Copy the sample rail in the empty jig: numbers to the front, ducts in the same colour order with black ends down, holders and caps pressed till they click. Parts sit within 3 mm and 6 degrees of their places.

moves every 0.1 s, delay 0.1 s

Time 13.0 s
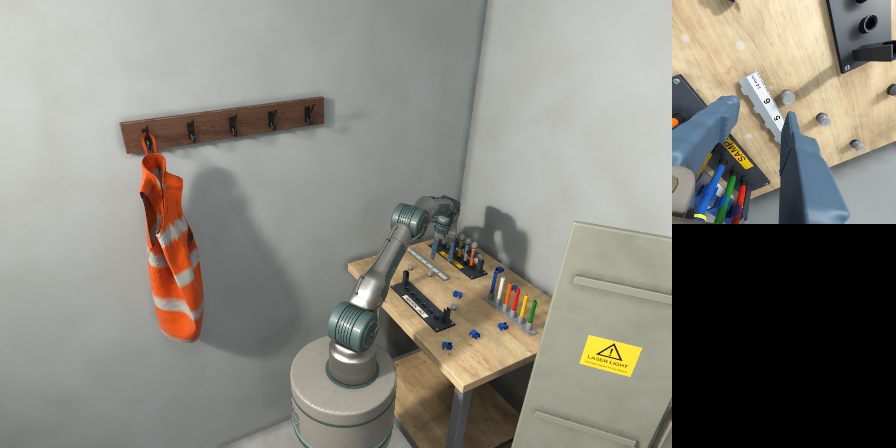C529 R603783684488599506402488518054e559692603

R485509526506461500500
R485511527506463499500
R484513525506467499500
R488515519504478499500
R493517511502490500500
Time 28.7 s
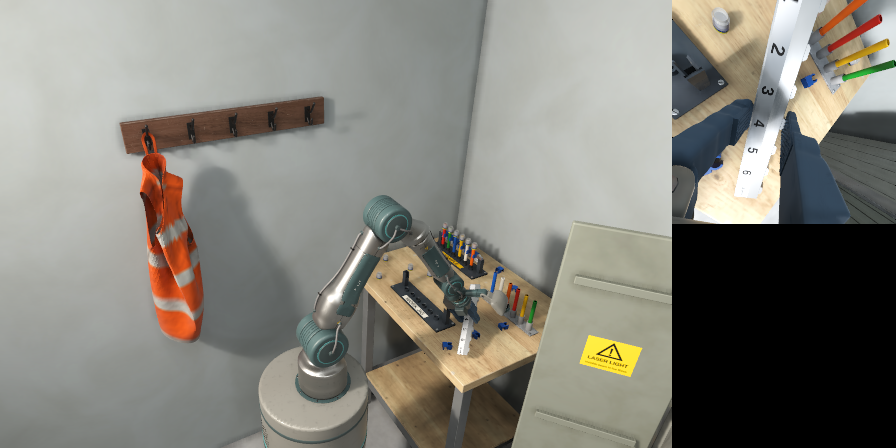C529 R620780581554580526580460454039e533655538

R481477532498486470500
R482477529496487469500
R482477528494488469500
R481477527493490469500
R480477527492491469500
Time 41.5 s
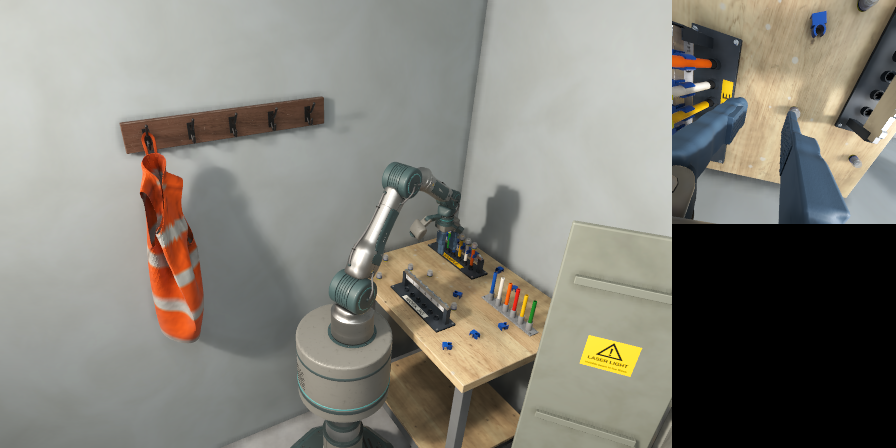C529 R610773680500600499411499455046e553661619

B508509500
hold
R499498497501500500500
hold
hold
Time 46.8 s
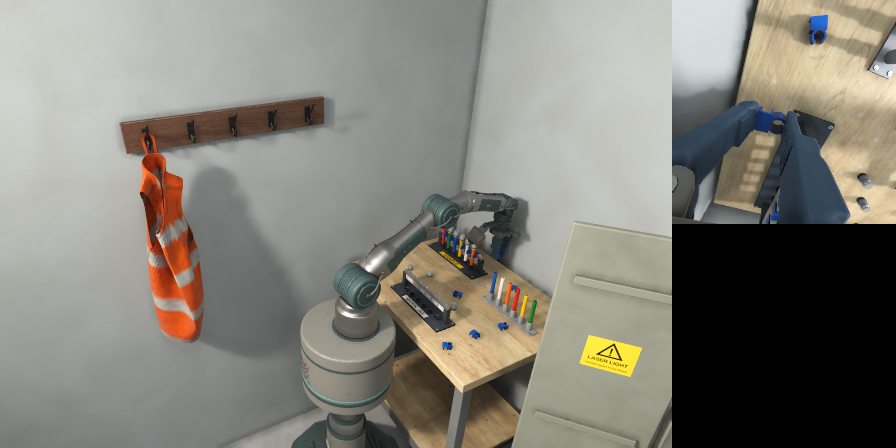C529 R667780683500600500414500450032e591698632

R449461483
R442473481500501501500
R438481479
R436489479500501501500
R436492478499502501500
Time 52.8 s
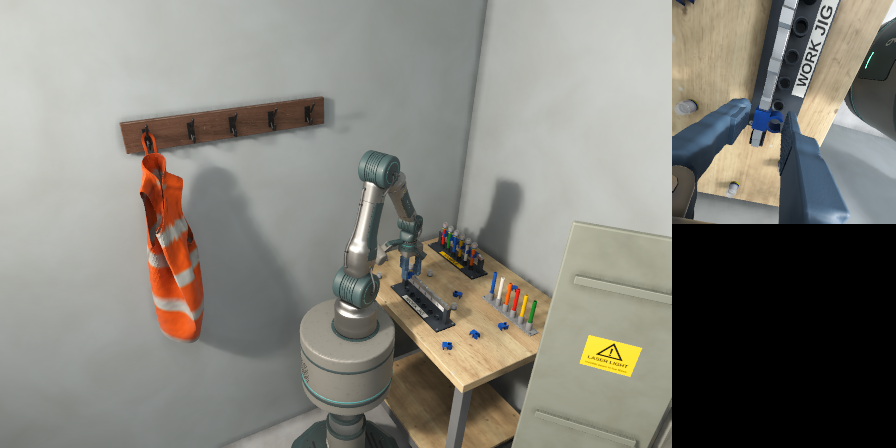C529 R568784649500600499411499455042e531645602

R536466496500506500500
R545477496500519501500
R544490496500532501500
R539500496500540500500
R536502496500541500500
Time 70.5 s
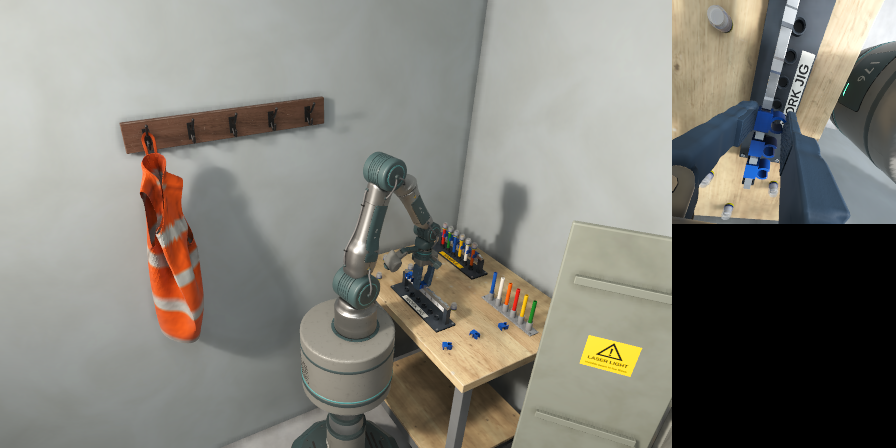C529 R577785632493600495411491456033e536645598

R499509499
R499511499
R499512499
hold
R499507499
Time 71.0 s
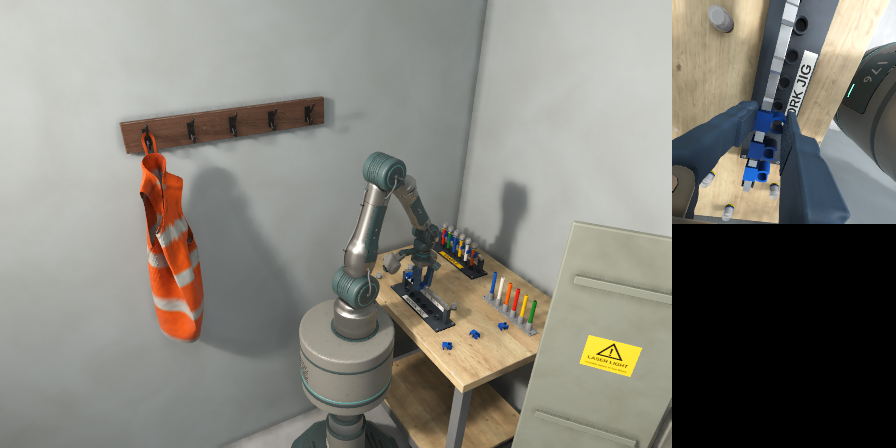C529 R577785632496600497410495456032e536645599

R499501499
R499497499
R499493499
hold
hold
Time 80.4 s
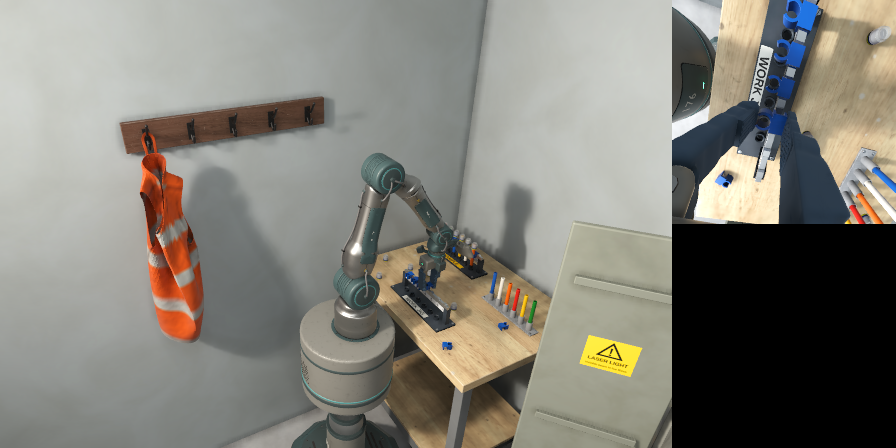C529 R589779627499600509589497545032e534644591

R498507498
R498509498
R500511499
R500511500
R499511499
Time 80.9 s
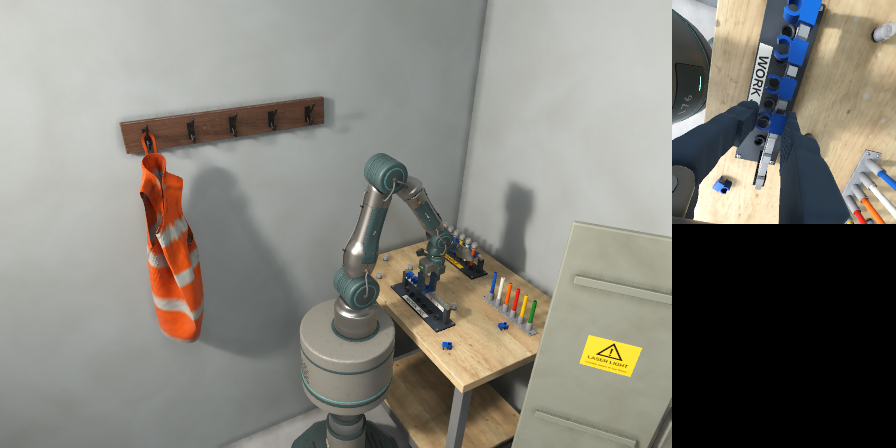C529 R589782626499599510590496544032e536644592

R499509500
R498510499
R499512499
R499512499
hold
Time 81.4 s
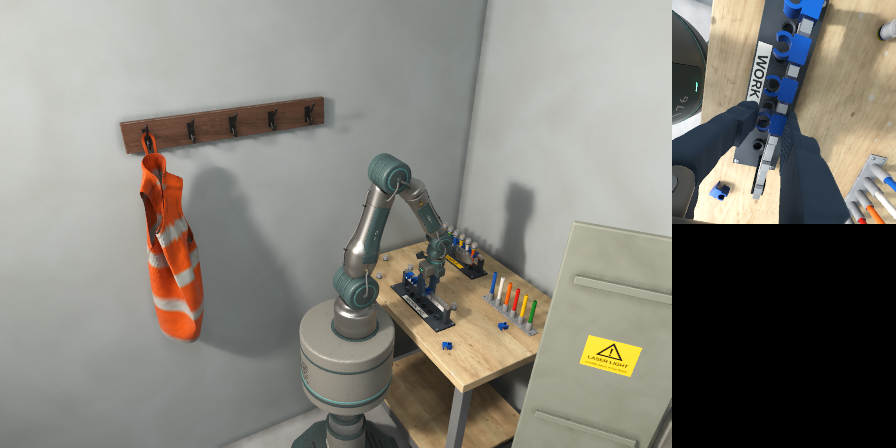C529 R589785627498599510590497544032e540645594

R499507499
R499501498
R499497498
R499493498
hold
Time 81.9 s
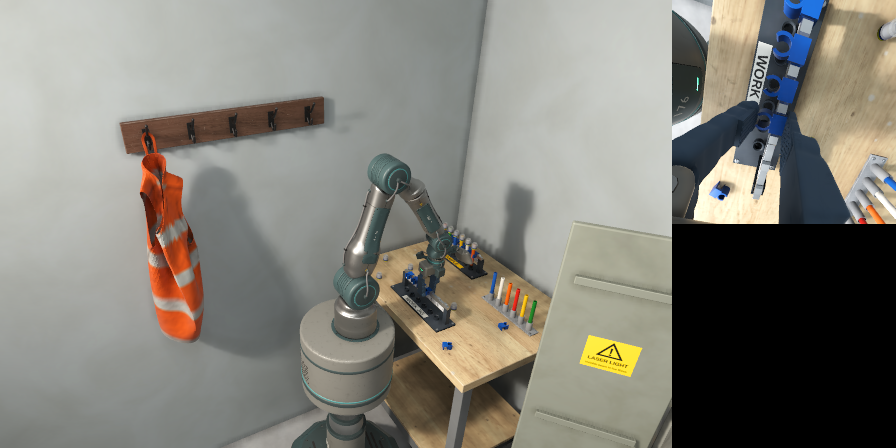C529 R589785627499599510590497544032e539645594

R499495498
hold
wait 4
R500505498
R500510499
R500505498
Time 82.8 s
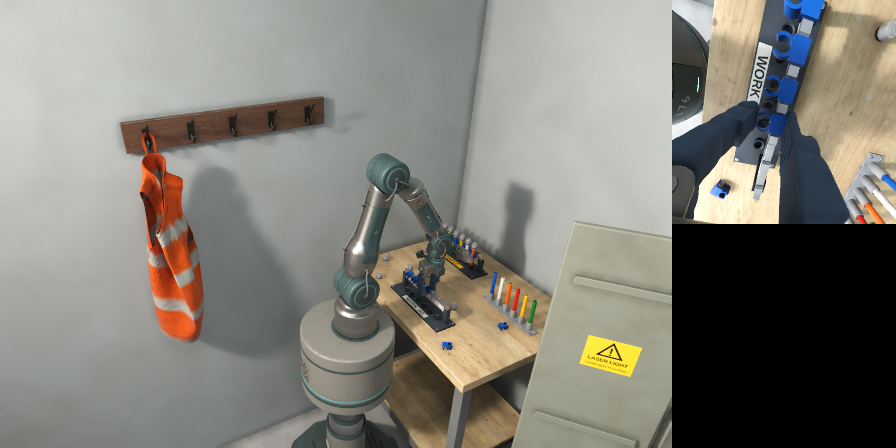C529 R589784627499599510590496544032e538645593

R499498498500499499510
R499497498
hold
R499497498500500500500
hold
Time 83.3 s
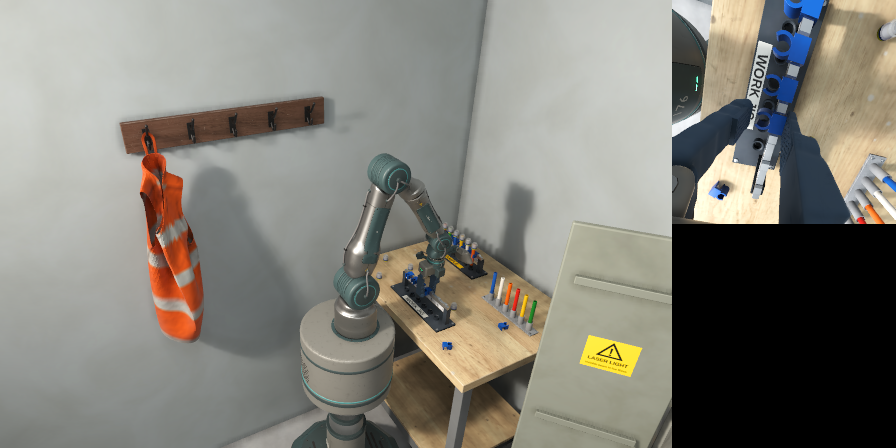C529 R589785626499599510589496545043e539645593

hold
hold
R500498500
R501497500
R501488500
R504479498500500500504
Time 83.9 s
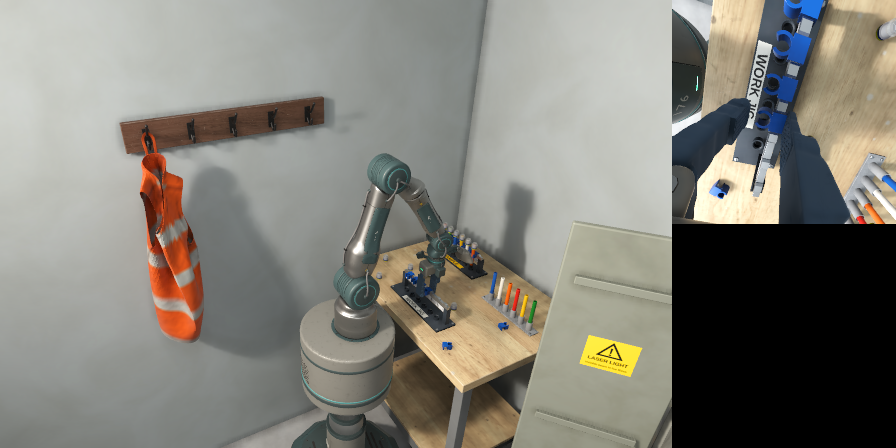C529 R589784626499599510589497545043e538645593

R521476491499501499500
R540480481499502498500
R555489475499504497500
R559497472499504497500
R560503472498504496500
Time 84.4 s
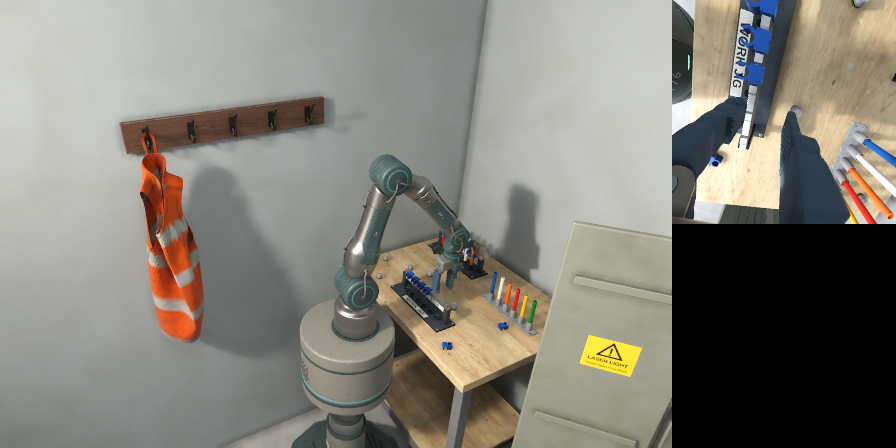C529 R606776619501600509591495541047e539645591

R560505472498505496500
R560507473498505495500
R560508473498505495500
R559511473498505495500
R557515474498505495500
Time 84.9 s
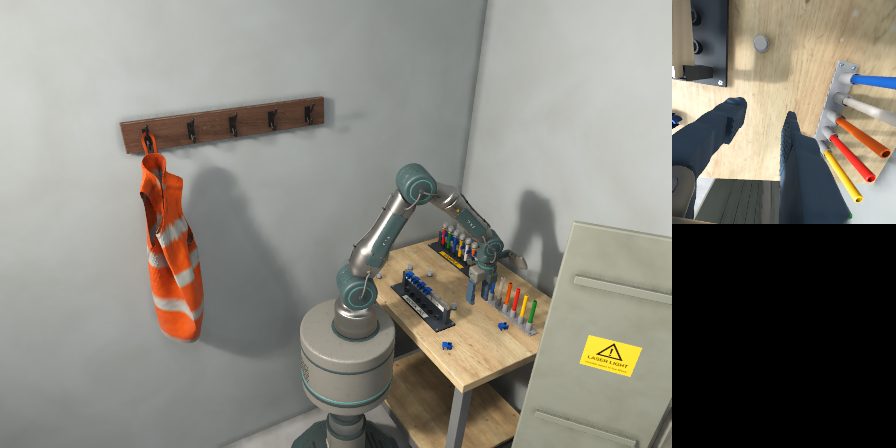C529 R637779606508600506594491534047e559652590

R552522476498504496500
R544526480499503496500
R528527488
R513524495
R503515499
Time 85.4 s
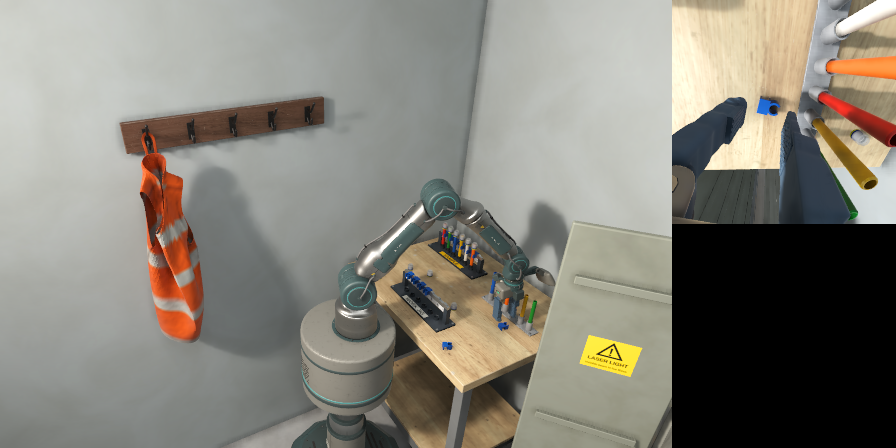C529 R659791597512599505595487529047e578664587

R499506500
hold
hold
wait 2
R499499501
hold
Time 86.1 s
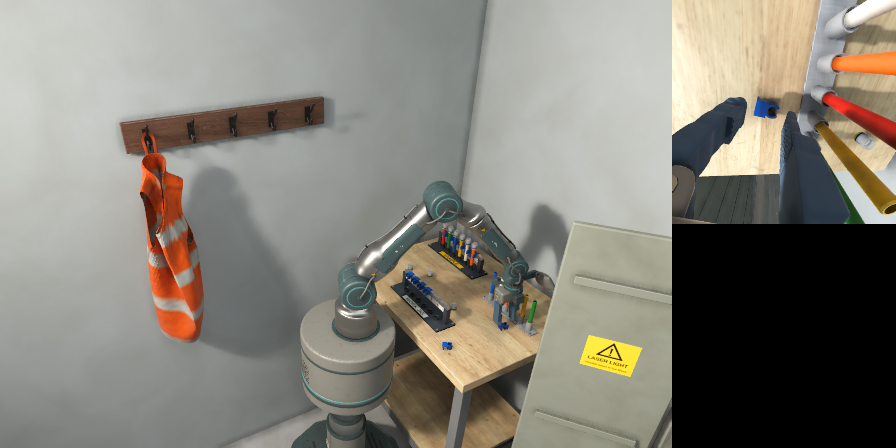C529 R659794597513599504595486529047e581666587

R499499501
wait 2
R497505501500501500500
R497511501
R497516501
R499516500499500499500
R499513500
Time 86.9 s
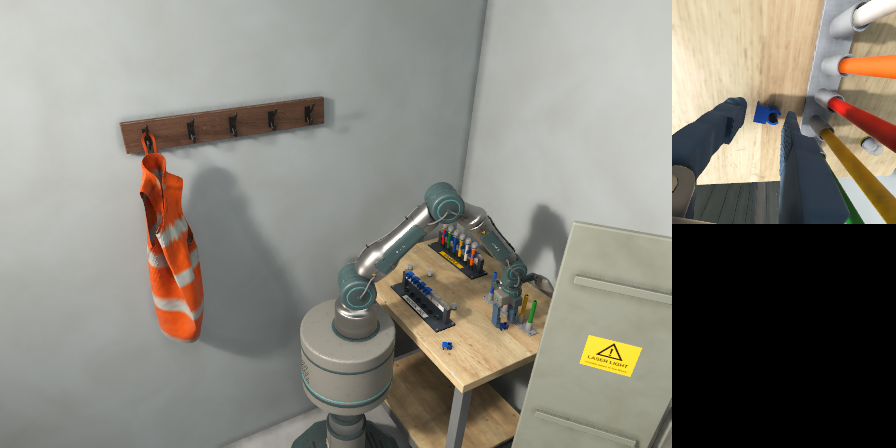C529 R659798597513599504595486529047e582668588

R499509500
hold
hold
R499500500500500500460
R499500500500500500460
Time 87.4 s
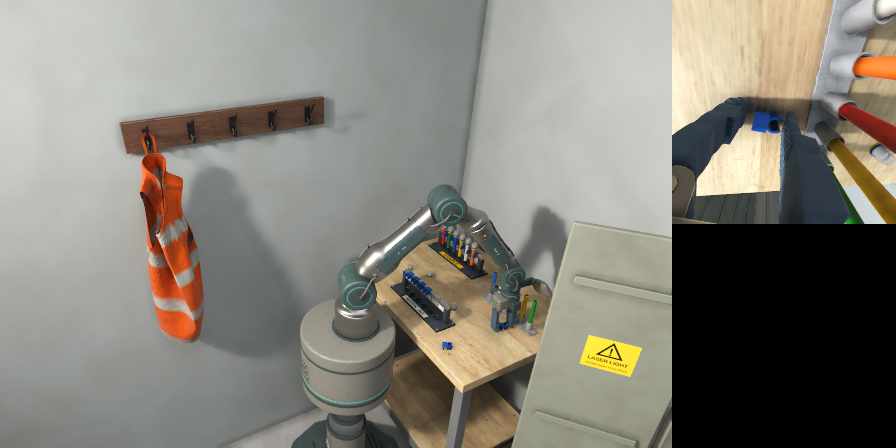C529 R659802597513599503595486529047e584669588

R499499500500500499460
R500499501500500499467
hold
R499499500
hold
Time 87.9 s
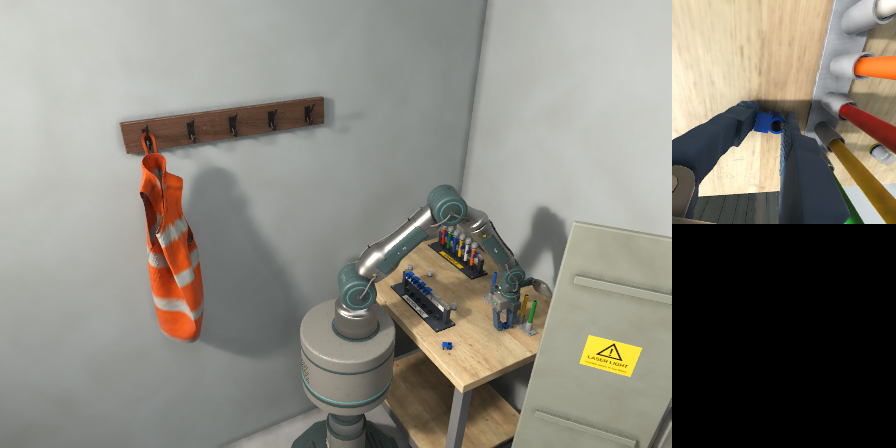C529 R659802597514599504595486529033e585670588

hold
R496489501500497500500
R491480502499492500500
R480473505497479501500
R469475508495467502500
R466479509494460502500
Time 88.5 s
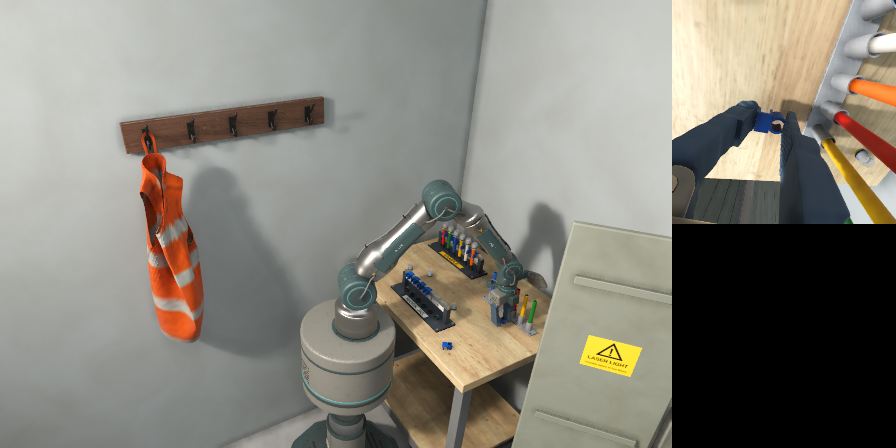C529 R654795598512599503587487547033e580665588

R466483508494459503500
R468486507495459503500
R470487507495458503500
R471488507496458503500
R471489507496458504500
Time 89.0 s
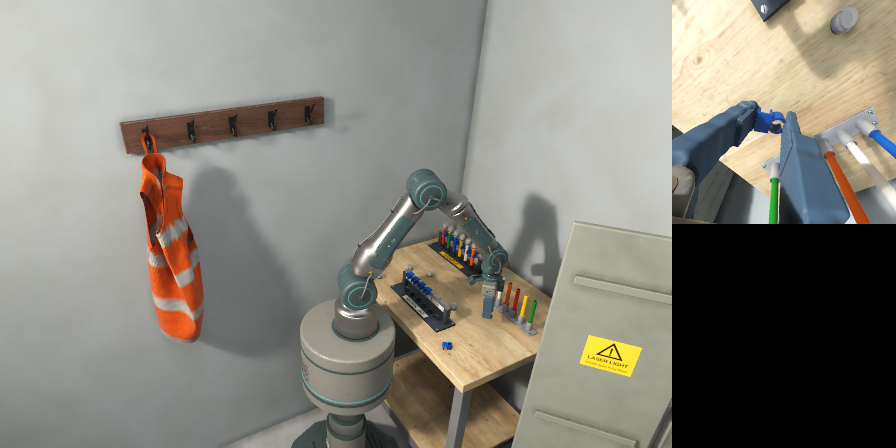C529 R638788602507600501533497594033e567657590

R472489507497459504500
R472490507497458504500
R472490506498458504500
R472490506498458504500
R473490506499459505500
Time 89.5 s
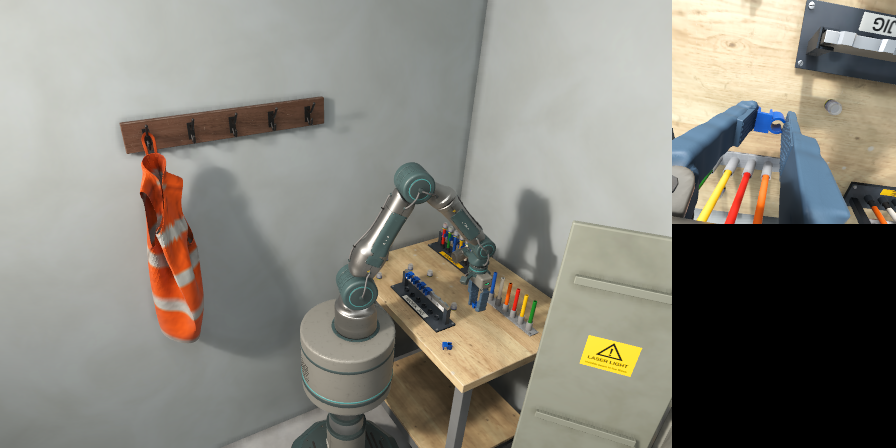C529 R624783605501600499461501592033e558652591

R472490507499458505500
R472490507500458505500
R471490506500458505500
R470490507501458505500
R469491507501458505500
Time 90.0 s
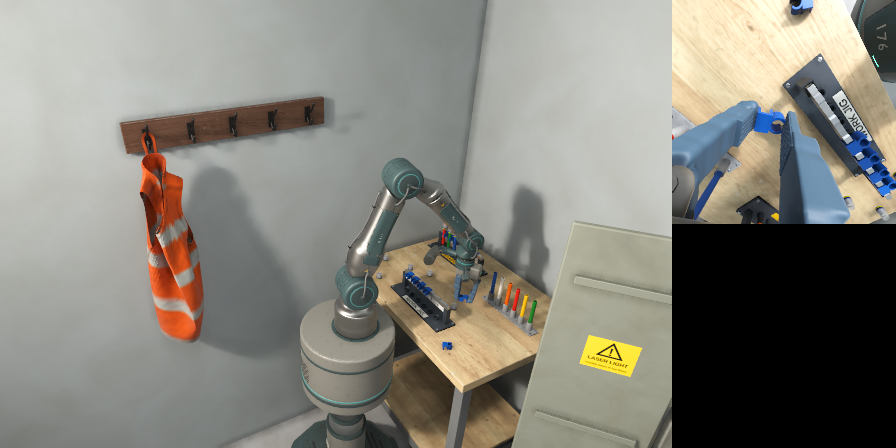C529 R610778608495600497409497541033e549648591

R467491508502459505500
R465491508502459505500
R462493508502460506500
R462496508502464505500
R470504507502476504500
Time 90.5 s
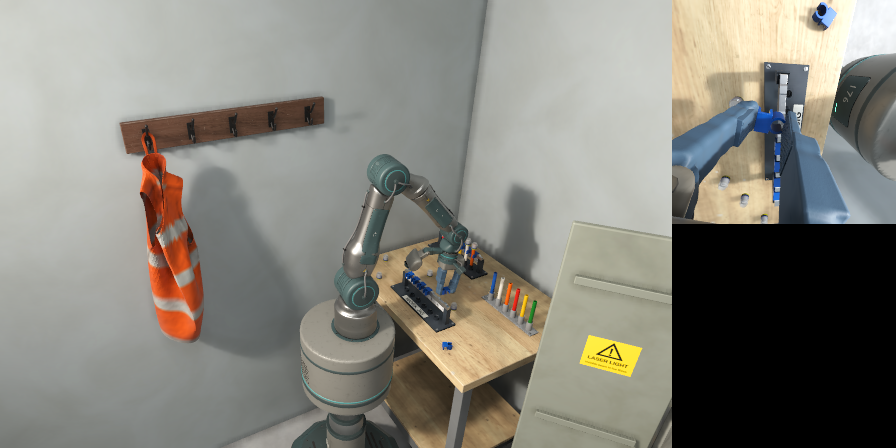C529 R593775612489599494405488471033e538644590

R480510505501488502500
R490510502
hold
R499500499
hold
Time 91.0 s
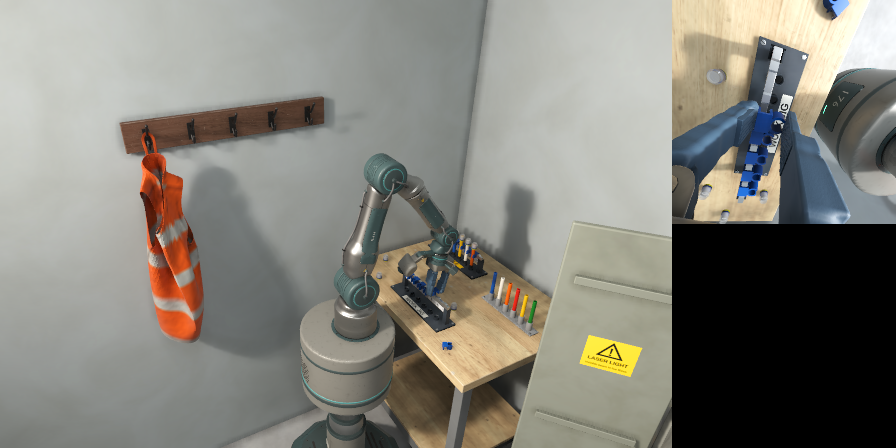C529 R585778614488599494412486455033e535644591

hold
R499499500
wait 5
R500499498
hold
hold
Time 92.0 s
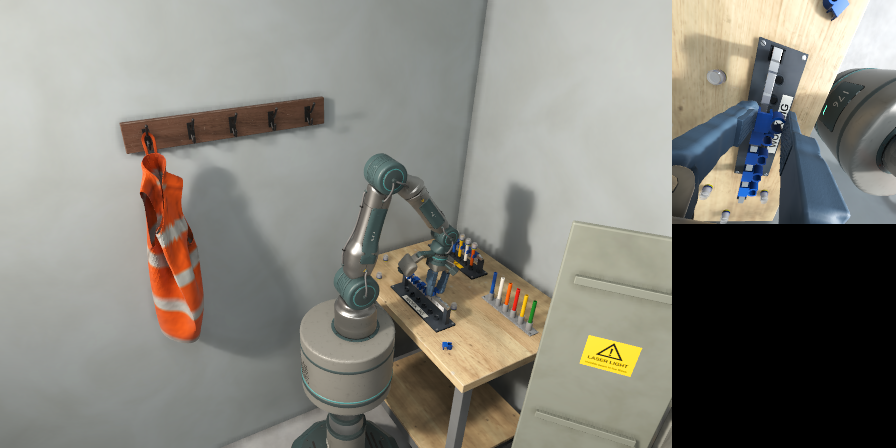C529 R586778613488599494411486456033e535644591

hold
R499501500
R500503499499500501500
R501507499
R501510499
R499511500
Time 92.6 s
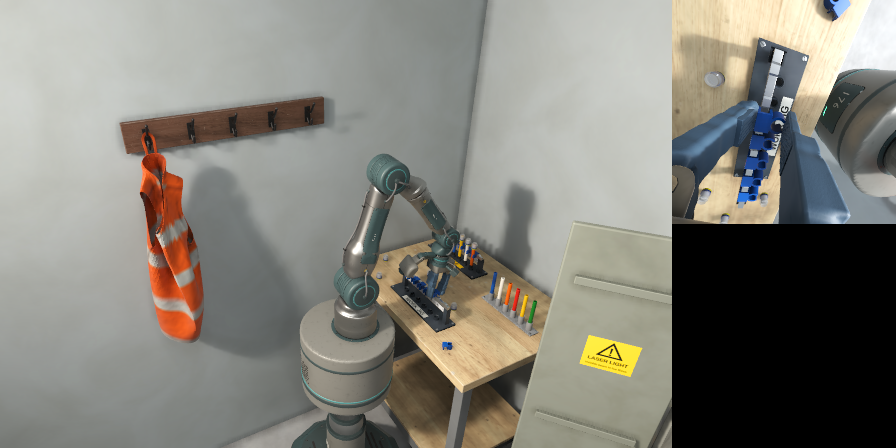C529 R586780613486599493412485456033e538645592

R499511500
R499510500
R500510499
R499510499500501500500
R499512498
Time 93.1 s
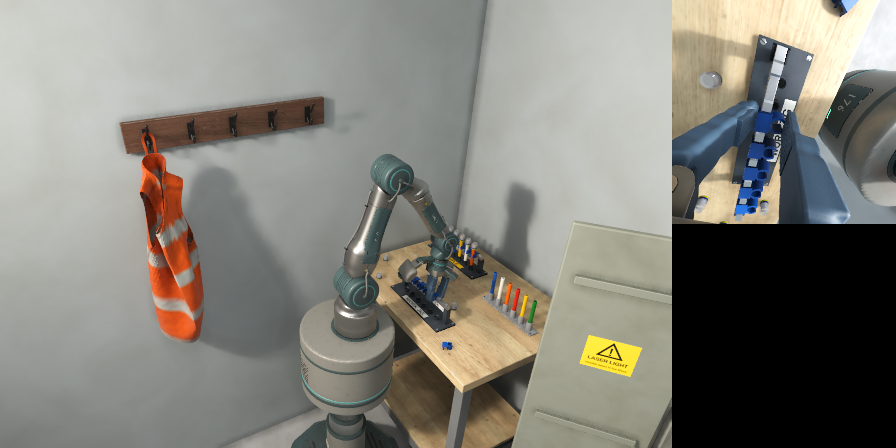C529 R586784613488599493411486456033e541646594

R499512498
hold
R500506498
R500500498
R500496498
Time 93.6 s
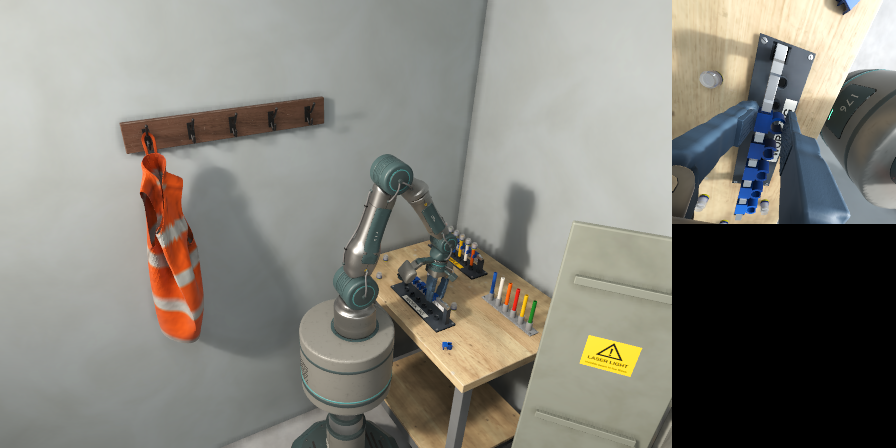C529 R586785614488599494411487455033e541646593

R500493498
R500493498
hold
hold
hold
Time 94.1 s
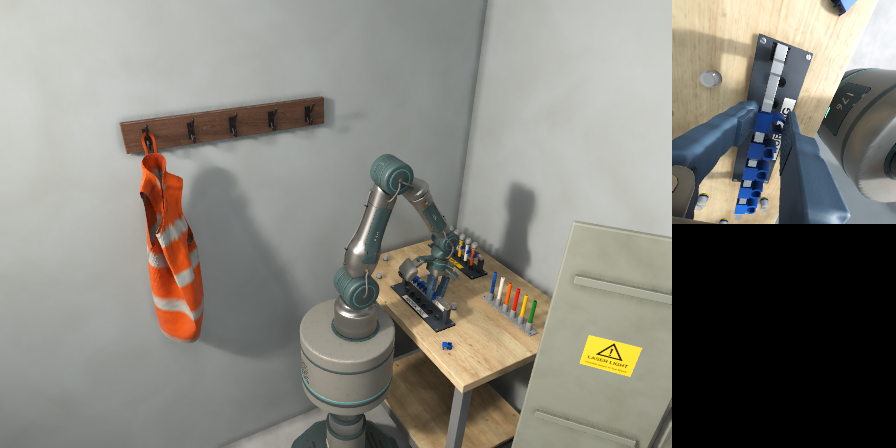C529 R586783614486599493412485456033e541646593

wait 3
R500504498
R500509497
R500505498
R500498498499501500510
R500497498499501501509
R500497498
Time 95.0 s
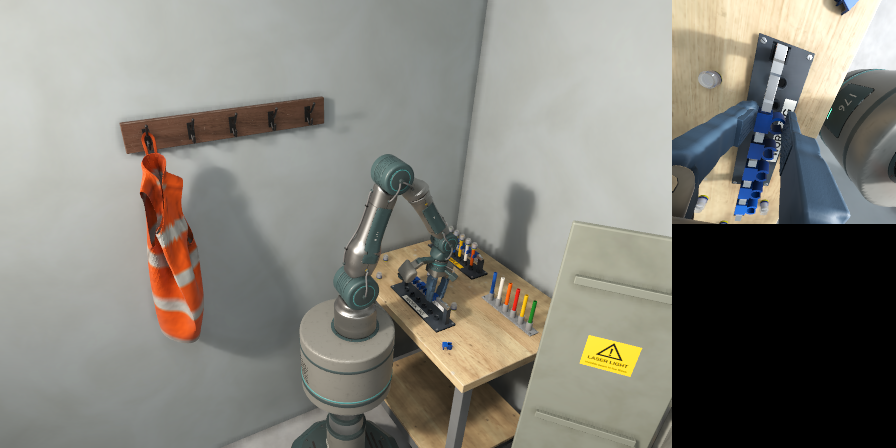C529 R586785614487599493412486456033e541646594

hold
hold
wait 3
R498498499
R497497499
R497488499
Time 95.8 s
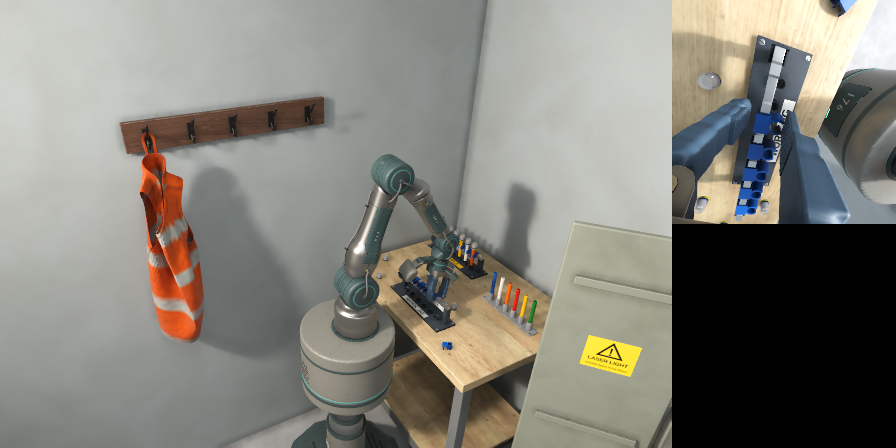C529 R586784613487599493411485456042e541646593

R500477500501500499500
R511467505504500493500
R520465509507500487500
R520475510506500489500
R513489507
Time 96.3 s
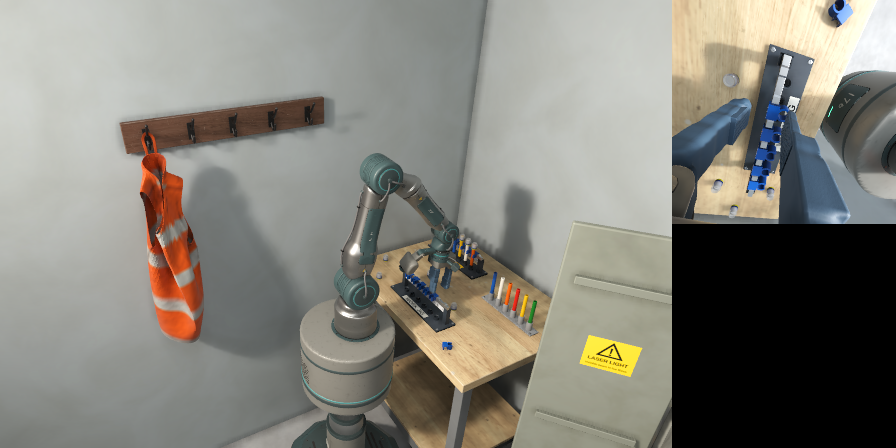C529 R590773615495600498410495456042e530643588

R507498504
hold
hold
R498499499
hold
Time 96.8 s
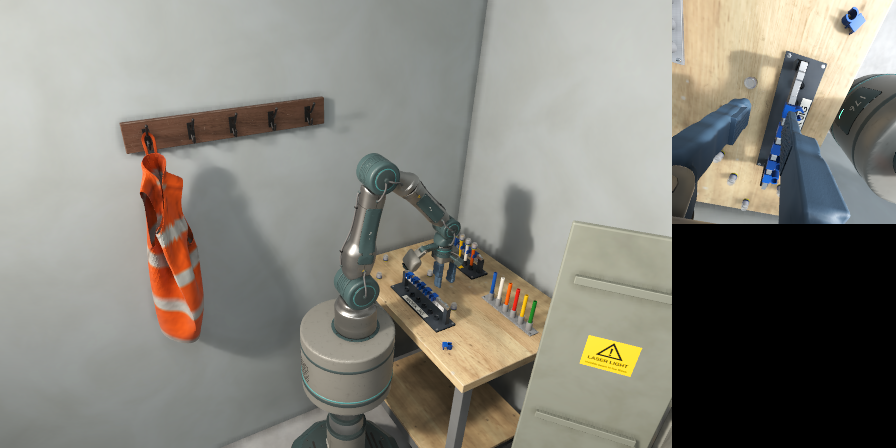C529 R594770617499600500410500456042e529643588

B497503500
B489509500
B480516500
B478518500
B485513500
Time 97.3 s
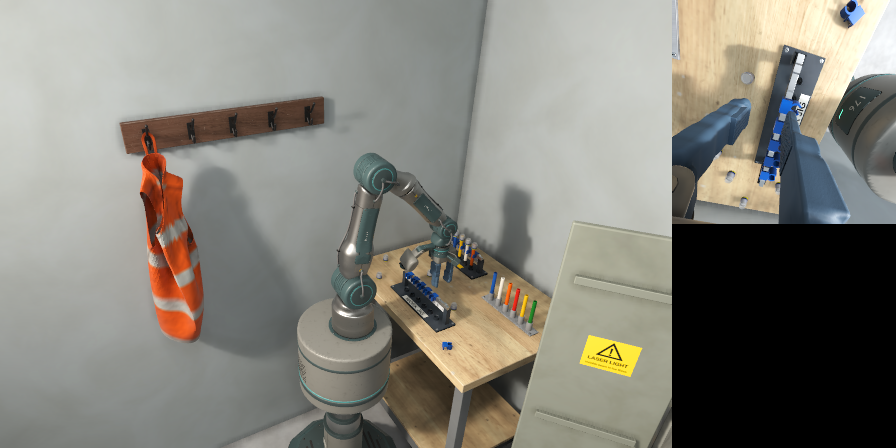C529 R590770619499600500410499456042e524643590

hold
hold
hold
hold
hold
